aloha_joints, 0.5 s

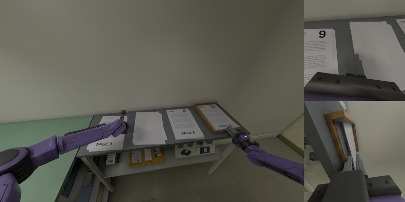R joints 57 86 74 72 -116 54 -86, 526 -642 907, 100 -1 -7, 7 0 100, 13. L joints 86 35 77 95 34 52 45, 639 65 932, 64 -27 -72, -38 -92 0, 0. Torso joints 778. Base. Camera 137 -13 1509, 80 -12 -59, -15 -99 0
[1.501, 0.611, 1.347, 1.658, 0.589, 0.910, 0.781, 0.00, 1.003, 1.499, 1.286, 1.264, -2.024, 0.941, -1.495, 0.13, 0.778, 0.000, 0.000, 0.000]

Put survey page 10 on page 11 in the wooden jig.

[1.501, 0.610, 1.347, 1.656, 0.591, 0.909, 0.780, 0.00, 0.995, 1.559, 1.263, 1.329, -2.030, 0.977, -1.526, 0.13, 0.778, 0.000, 0.000, 0.000]
